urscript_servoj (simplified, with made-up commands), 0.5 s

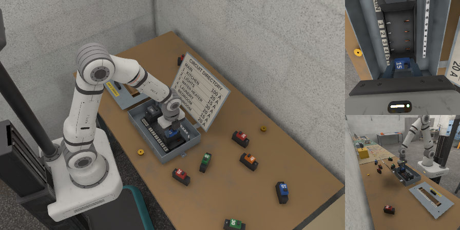R joints -4 17 129 0 34 -97, 445 29 926, 0 0 -100, 98 20 0, 39. Torso joints 493. Base. Camera 185 -679 2019, 22 57 -79, 93 -38 -2
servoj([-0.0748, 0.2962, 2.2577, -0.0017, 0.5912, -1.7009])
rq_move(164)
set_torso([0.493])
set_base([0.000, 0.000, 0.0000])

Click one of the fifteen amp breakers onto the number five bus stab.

servoj([-0.0772, 0.2786, 2.2601, -0.0022, 0.6017, -1.6980])
rq_move(189)
set_torso([0.492])
